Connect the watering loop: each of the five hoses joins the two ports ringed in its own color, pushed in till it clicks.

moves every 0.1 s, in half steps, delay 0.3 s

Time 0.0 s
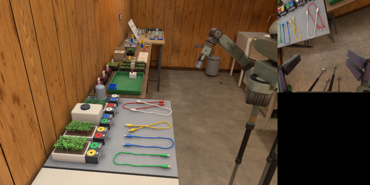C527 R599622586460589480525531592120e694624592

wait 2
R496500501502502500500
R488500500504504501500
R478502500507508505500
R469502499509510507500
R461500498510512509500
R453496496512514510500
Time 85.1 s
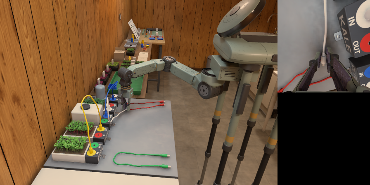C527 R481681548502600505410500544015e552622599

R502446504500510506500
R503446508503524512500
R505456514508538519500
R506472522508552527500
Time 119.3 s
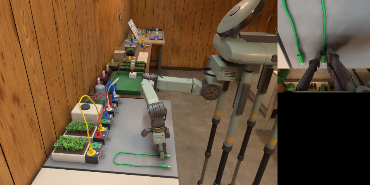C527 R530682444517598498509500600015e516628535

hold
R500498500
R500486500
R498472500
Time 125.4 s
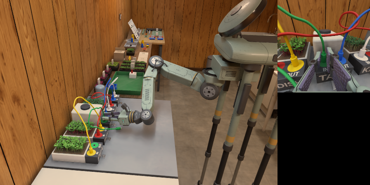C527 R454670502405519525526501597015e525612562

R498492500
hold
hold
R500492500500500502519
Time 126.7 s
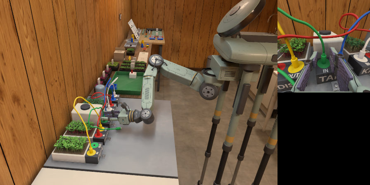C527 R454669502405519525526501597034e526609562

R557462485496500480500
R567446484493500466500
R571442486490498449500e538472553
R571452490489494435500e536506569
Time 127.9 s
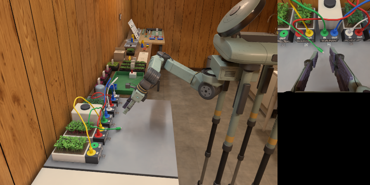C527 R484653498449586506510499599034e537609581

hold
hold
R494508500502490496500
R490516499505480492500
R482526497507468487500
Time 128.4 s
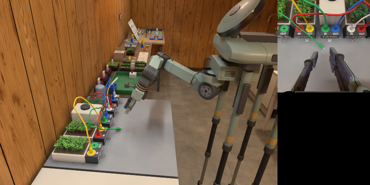C527 R486653497454589504508500600034e537610582

R477534494509458485500
R473538494507454485500
R473540492507450485500
R473538494505450486500
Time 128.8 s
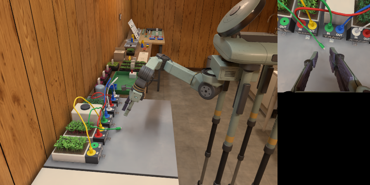C527 R483656497460592500491496600034e536612582

R475538494503450486500
R473538494501448488500
R475538494501450490500
R475540494499454492500
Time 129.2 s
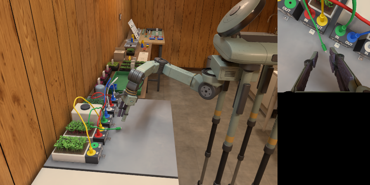C527 R477665496472596492457495590034e534619581

R479538494498462494500
R485538493500476496500
R491538493500490500500
R496532494
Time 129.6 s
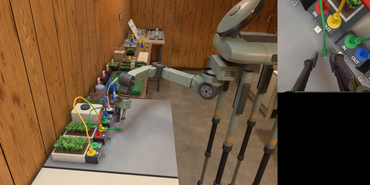C527 R472673494483597484429499570034e532626579

R496524496
R498512498500500500500
hold
hold
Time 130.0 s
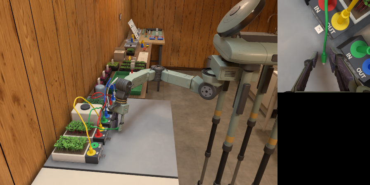C527 R470680493485597483424500565034e530631578

R500498500500500500466
hold
R500500500
hold
hold
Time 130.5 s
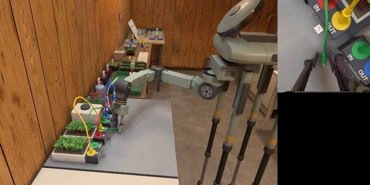C527 R470681493486597483424500565033e530631578

hold
hold
hold
hold
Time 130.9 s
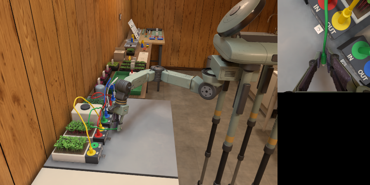C527 R470681493486597483424500565015e530631578

hold
R500498500
R500488500
R500472498
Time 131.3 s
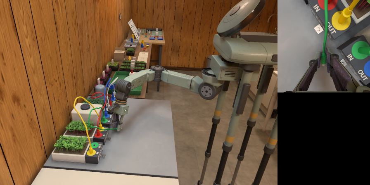C527 R470681493486597483424500565014e530631578

R503452490500506504500
R510440477503514512500e497470492
R518440454504526526500e495458484
R525450432503538538500
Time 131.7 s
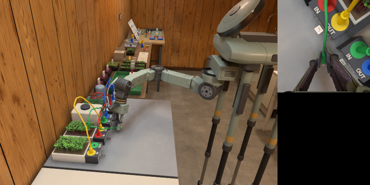C527 R470678493485597483424500565014e530630577

R519460416498546548500
R507468413492550553500
R483474419486548555500
R462476425481544558500
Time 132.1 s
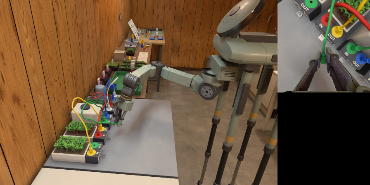C527 R473667484467594489437487577014e529621574

R450478428475540562500e469506410
R446480430473534562500
R444482432471530561500
R445486438471524557500e485504409
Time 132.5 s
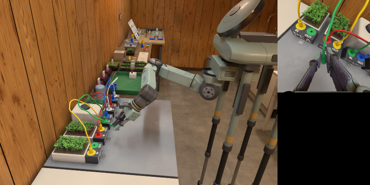C527 R471661467432573500474476594014e523614557

R450500454476516546500e494488422
R454512472485510533500e499486438
R459528489492504521500e501490458
R464534499497502512500e502490472
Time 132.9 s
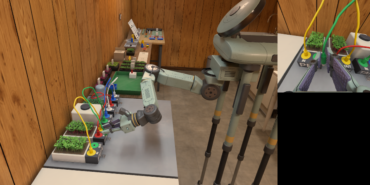C527 R459657453408539506503492600014e518617538

R474530504500500506500e501498486
R482520503
R492510503
hold
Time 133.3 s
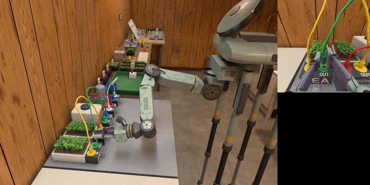C527 R451661449403522508508500600014e518614528

hold
hold
R498508502502500502500
R498516502
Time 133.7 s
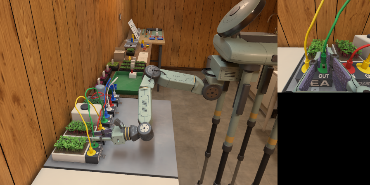C527 R449664449403521508508500600014e517615527

R498522502502500502500
R500522502
R500512500
hold
hold
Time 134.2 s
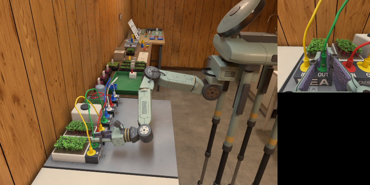C527 R449667450402520508508499600014e517617527

R498518502500500496500
R496528502499500492500
R496536502499502492500e499504492
R494542500501502490500e501498486
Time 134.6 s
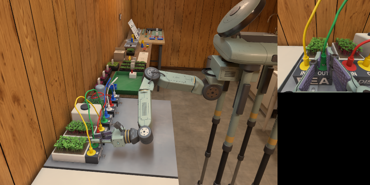C527 R449667450402519508508499600014e517617526

R494544500e501498488
R494544500e500504494
R494550502e500504496
R494556502e498514498
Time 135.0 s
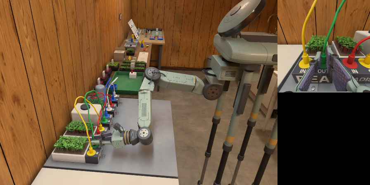C527 R448670450403521509509499600014e517617525

R492560503501498488500
R492564503
R494562502499500484500
R494558502499500484500
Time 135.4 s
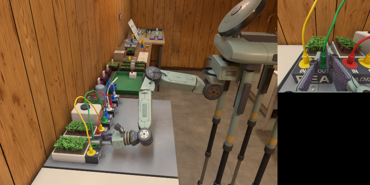C527 R449670450402519509509499600014e517616523

hold
hold
R496530502499500492500
R498504502500500498500
R500496502500502500500
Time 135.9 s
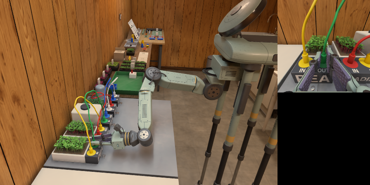C527 R448671450402519509509499600014e517617523

R500492502
hold
hold
R500492500500500502540
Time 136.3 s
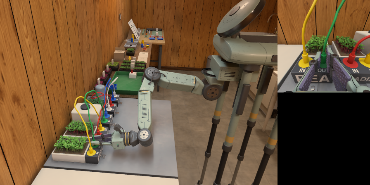C527 R448671450402519509509499600014e517616523

R500492500500500502540
R500496502500500500540
R500502500500500498538
R500502500
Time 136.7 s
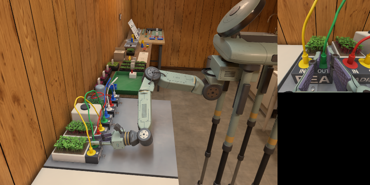C527 R448669450402518509509499600019e517616523

hold
hold
hold
R504500500
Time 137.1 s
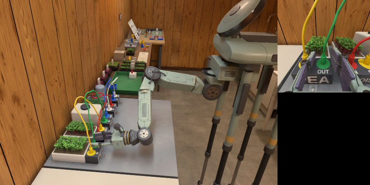C527 R448669450402519509509499600052e517615524

R510498499
R524490498
R540482497500500494500e506474502
R554466496499500484500
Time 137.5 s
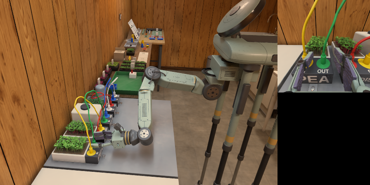C527 R449669450402519509509499600060e517615524

R564450497498500472500
R569438506497502462500
R568436523497502458500e513462561
R562440545497500460500e511482581
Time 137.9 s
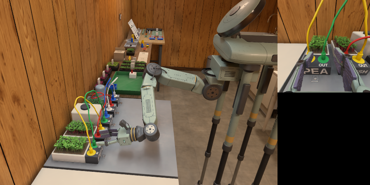C527 R458664449404526509508499600060e519610525

R556448568497500464500e516486595
R555452584497500466500e526478600
R556454590497502466500
R554454590497502466500
